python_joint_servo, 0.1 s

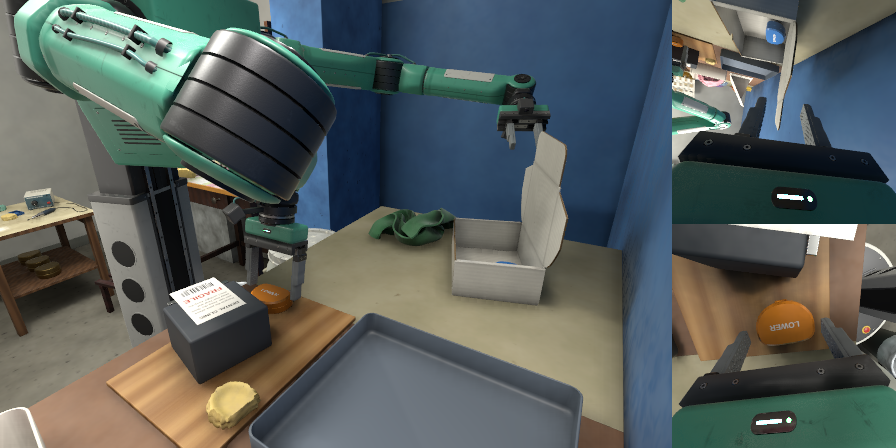R joints 78 25 -122 134 -116 82 39, 276 -127 46, -6 -20 -98, -97 24 1, 94. L joints 80 47 -87 56 147 -76 89, 731 309 243, 4 -86 -51, 100 4 0, 46. Torso joints 695. Base. Camera 579 -649 396, -30 88 -37, 95 31 -3
right.servo_j([1.368, 0.440, -2.121, 2.341, -2.028, 1.431, 0.685])
right.gripper.move(0.094)
left.servo_j([1.388, 0.818, -1.516, 0.984, 2.564, -1.319, 1.557])
left.gripper.move(0.046)
torso.move(0.695)
base.move(0.000, 0.000, 0.000)

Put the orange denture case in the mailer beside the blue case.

right.servo_j([1.347, 0.445, -2.140, 2.324, -2.062, 1.420, 0.680])
left.servo_j([1.387, 0.818, -1.516, 0.984, 2.564, -1.319, 1.556])
